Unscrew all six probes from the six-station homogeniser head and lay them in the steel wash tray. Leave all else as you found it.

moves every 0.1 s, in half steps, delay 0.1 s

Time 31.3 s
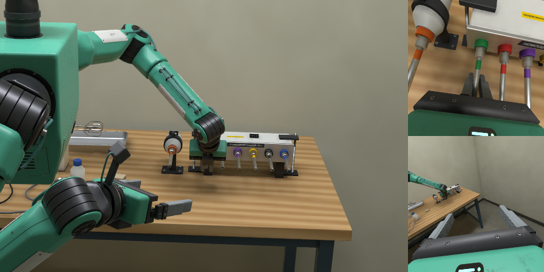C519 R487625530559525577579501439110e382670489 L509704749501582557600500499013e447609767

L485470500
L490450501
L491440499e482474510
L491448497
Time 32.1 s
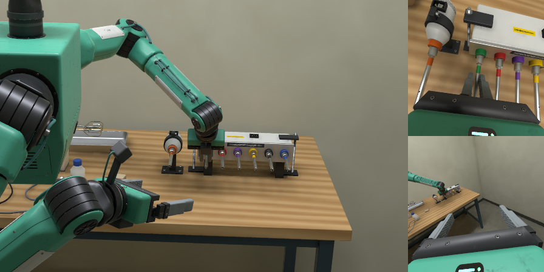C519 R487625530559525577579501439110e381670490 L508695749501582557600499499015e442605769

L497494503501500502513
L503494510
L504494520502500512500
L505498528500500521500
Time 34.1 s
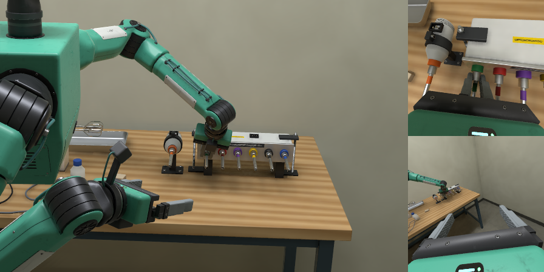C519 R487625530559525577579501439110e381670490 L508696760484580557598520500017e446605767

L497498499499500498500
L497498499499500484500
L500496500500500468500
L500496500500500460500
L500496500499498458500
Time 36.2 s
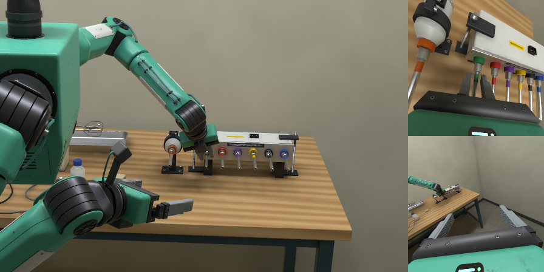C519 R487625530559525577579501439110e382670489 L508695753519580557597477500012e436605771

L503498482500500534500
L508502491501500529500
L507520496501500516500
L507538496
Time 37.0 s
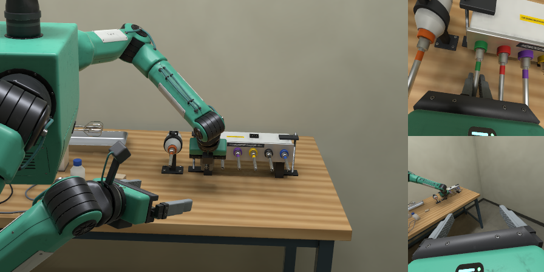C519 R487625530559525577579501439110e382670489 L509704749500582557600500500014e447609766

L481482500
L487458500
L489446499
L491446499e484474509
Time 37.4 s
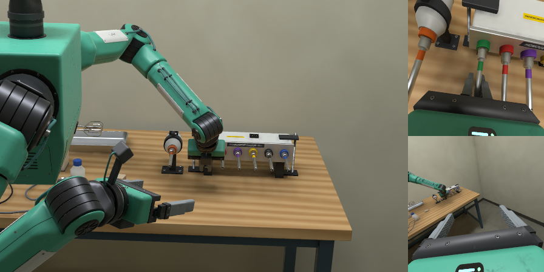C519 R487625530559525577579501439110e381670490 L508700749501582557600500499014e444607768

L491464499e493482504
L491482499
hold
hold
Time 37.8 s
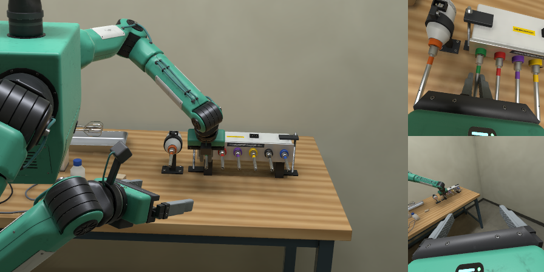C519 R487625530559525577579501439110e381670490 L508695749501582557600499499014e443605769

L503496501
L515500500
L515516500
L508536499
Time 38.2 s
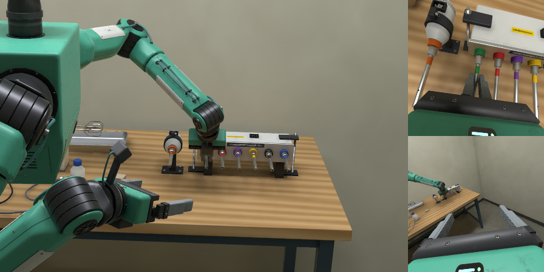C519 R487625530559525577579501439110e381670490 L509695749501582557600499500012e444605768

L506548498
L504546499
L492530500
L484510501
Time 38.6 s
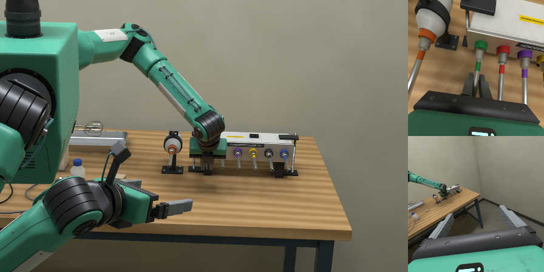C519 R487625530559525577579501439110e382670489 L509703749500582557600500500014e447608766

L481482500
L487462500
L489450499
L493448498
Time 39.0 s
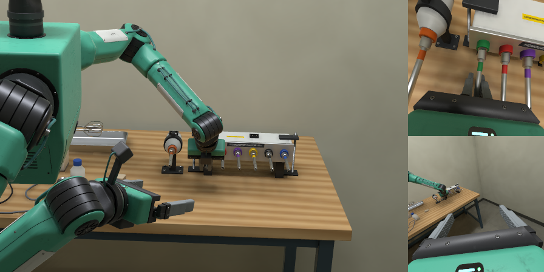C519 R487625530559525577579501439110e381670490 L508701749501582557600500499014e445608767

L504464499
L515486500
L515514500e524502490
L508536498
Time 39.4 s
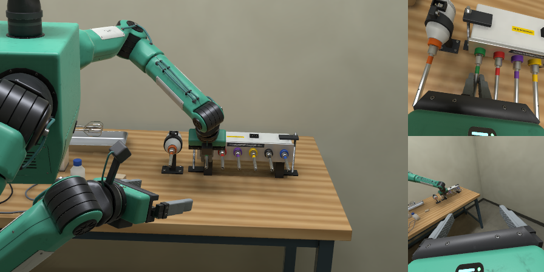C519 R487625530559525577579501439110e381670490 L509695749501582557600499500012e444606768

L506546498500500500500
L504546499
L494530500
L483510499
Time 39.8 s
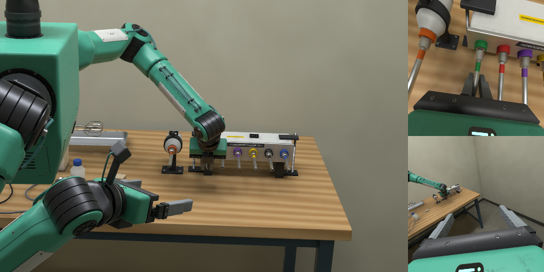C519 R487625530559525577579501439110e382670489 L509703748500582557600500500014e448608766

L481482500
L487462500
L491450499
L491450499
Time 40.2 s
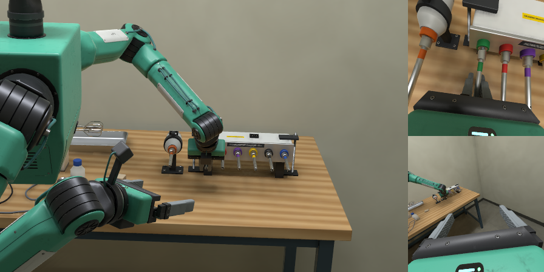C519 R487625530559525577579501439110e381670490 L508700748500582557600500500014e445607768

L491466499
hold
hold
hold
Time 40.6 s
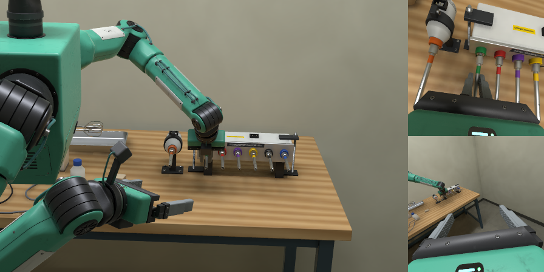C519 R487625530559525577579501439110e381670490 L508695748501582557600499499014e443606769

L504496499
L515496500
L514508498
L508522499e520504491
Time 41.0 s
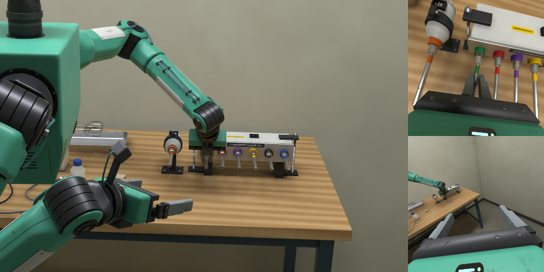C519 R487625530559525577579501439110e381670490 L509695748500582557600500500014e445606768

L506530498
L504530499
L492520500
L484506501499500498495
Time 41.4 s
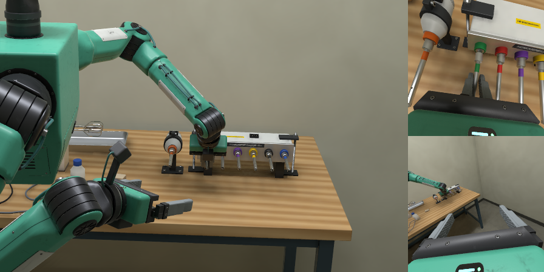C519 R487625530559525577579501439110e382670489 L509700748500582558600500500014e447607767

L481488500
L487474500
L487466500
L489466499
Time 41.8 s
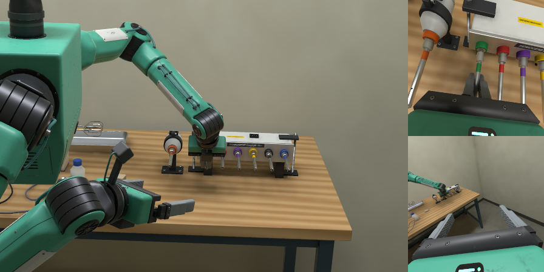C519 R488625530559525577579501439110e381670490 L508698748501582557600500499010e444606768

L496476499
L500488500501498502489
L504496499
hold
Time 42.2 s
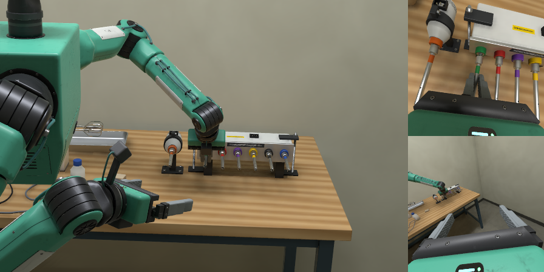C519 R487625530559525577579501439110e381670490 L508694748501582557600499500009e444606768

L498500501500500500500
L498500501499500496500
L498498501499500484500
L498498501499500469500
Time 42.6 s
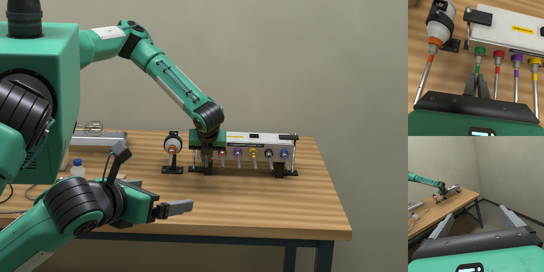C519 R487625530559525577579501439110e381670489 L508694748502582557600498500009e443606769

L500498500500500460500
L500498500499500458500
L499498498500500460500
L499498498500500460500
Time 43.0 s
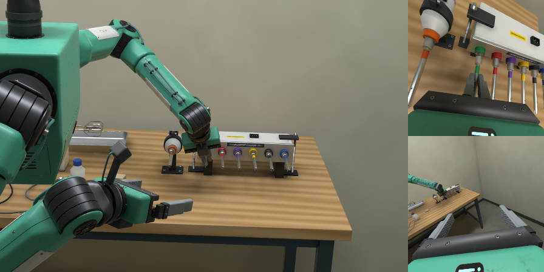C519 R487625530559525577579501439110e381670489 L509695748521579557597474500009e436606771

L499498498500500460500e477500505
L501496497499500458500
L501496496499500458500
L499498496501500462500
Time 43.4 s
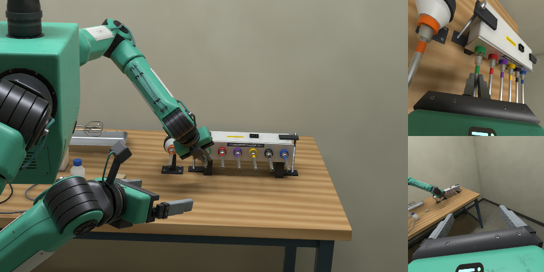C519 R487625530559525577579501439110e382670489 L509694747546568557583444500009e429607773

L499498496499500477500
L499498498499500492500
L500496500
hold
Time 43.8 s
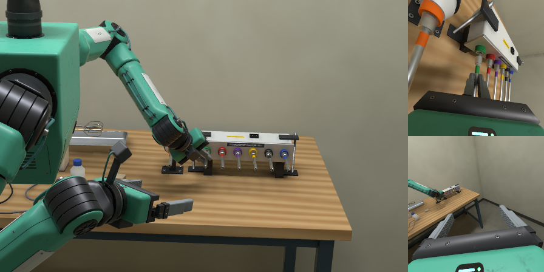C519 R487625530559525577579501439110e382670489 L509694747555561557574433500009e428608773

hold
hold
L495488491501498502500
L495476483502498506500
L491454486502496512500
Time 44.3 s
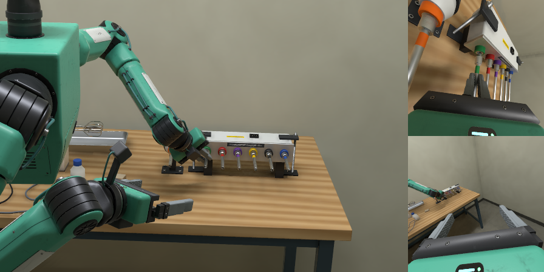C519 R487625530559525577579501439110e382670489 L509693746554561558575434500009e428608773

L489434493502494518500
L485414500502492527500
L480404504504490532500
L466406517505488534500
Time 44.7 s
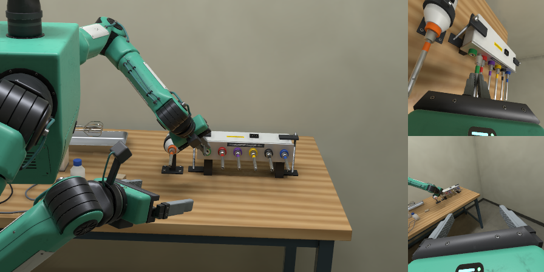C519 R487625530559525577579501439110e382670490 L507681745544567560583444503009e426604773

L449422537502486533500
L433456559500486527500
L422488577500486521500
L416510585501486516500
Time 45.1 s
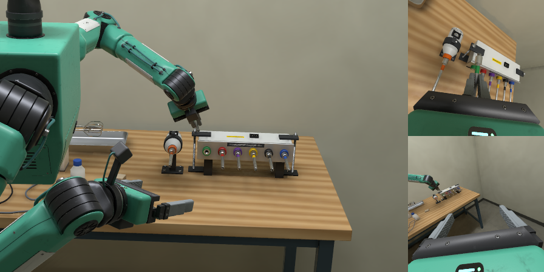C519 R487625530559525577579501439110e382670490 L496666754520574564593465512009e412600775

L418518585498486513500
L421520582497488511500
Re500500500 L421518582499488511500e413496492
L419518582499488511500e419498488
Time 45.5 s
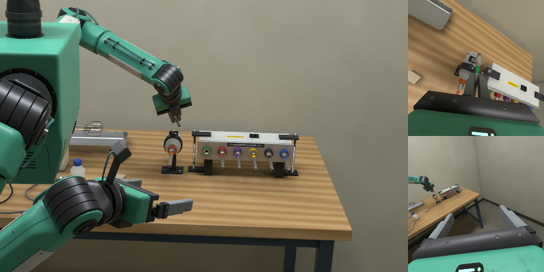C519 R487625530559525577579501439110e382670489 L479670772506577564595475521009e394598774

L420518580497488511500e426496486
L418520580498488513500e434494485
L418520580499488511500
L421520582499488511500
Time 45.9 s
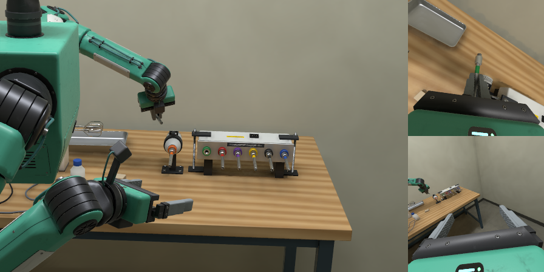C519 R487625530559525577579501439110e382670490 L464674787496578563594483528009e382597772

L421518582499488511500
L420518580499488511500e462494487
L420520580497488511500e467498487
L422526577497488511500e479498492
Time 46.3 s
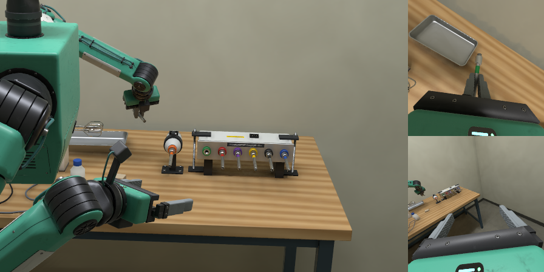C519 R487625530559525577579501439110e382670489 L447679804484578561593491537009e373595769

L423532575497488509500e486496494
L430542570497486505500
L436548562497486503500
L450550547496490501500
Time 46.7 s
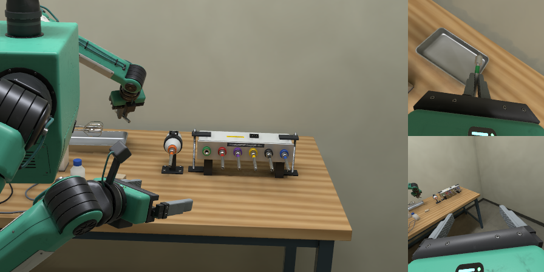C519 R487625530559525577579501439110e382670490 L431686820473578556589498545009e370595768

L463548535496492499500
L474540523497494499500e517510507
L481528514497494499500e512510505
L491512505
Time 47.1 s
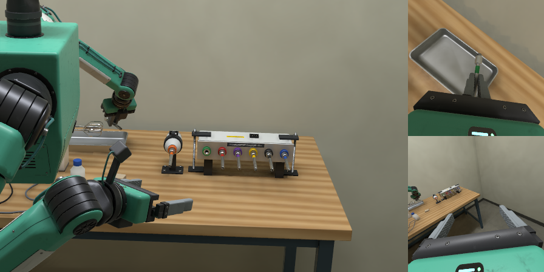C519 R487625530559525577579501439110e382670489 L423697829469579552586499551009e373595769

L496502499
hold
hold
L497512505
L493530513
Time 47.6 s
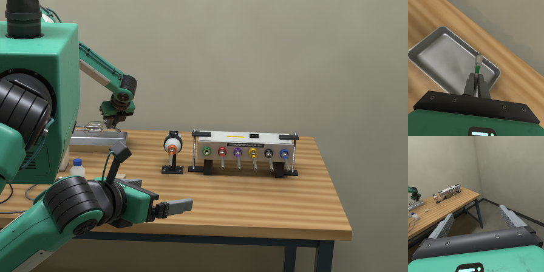C519 R487625530559525577579501439110e382670489 L421699830469580551585500553009e374596770

L495544512501502502500
L496546508
L498544501e545500511
L497536497e545496509
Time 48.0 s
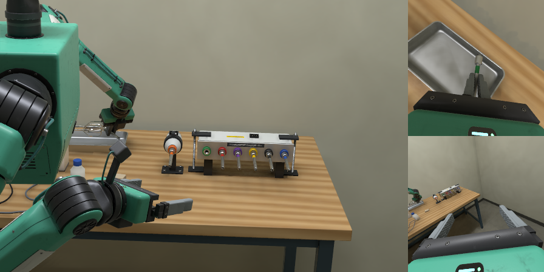C519 R487625530559525577579501439110e382670489 L420709833468580552586500552009e383597772

L497526497e538496507
L499516498500500500510e526500502
L499506498499500498506e513500500
L499500496
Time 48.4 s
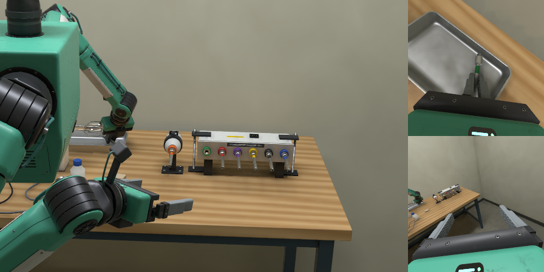C519 R487625530559525577579501439110e381670490 L420714833469580552586500552019e389597774

hold
hold
hold
hold
L499480496
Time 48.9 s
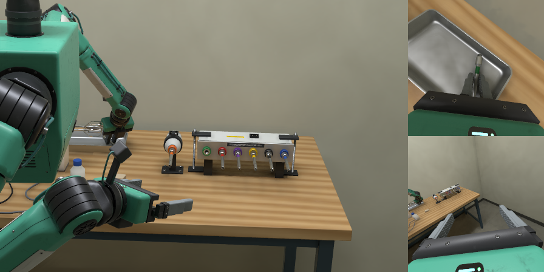C519 R487625530559525577579501439110e381669490 L420714833469580552586500552015e389596774

L503460495
L506440492503502501500
L511426488503504501513
L522410483503506501500
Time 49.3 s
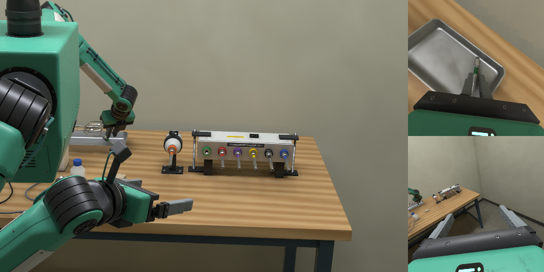C519 R487625530559525577579501439110e381669490 L422703831469579552586500551021e381593772

L533402477505510503500
L547402468505512503500e460488485
L556410459505514503500e476494491
L570426449503514503500e497500499
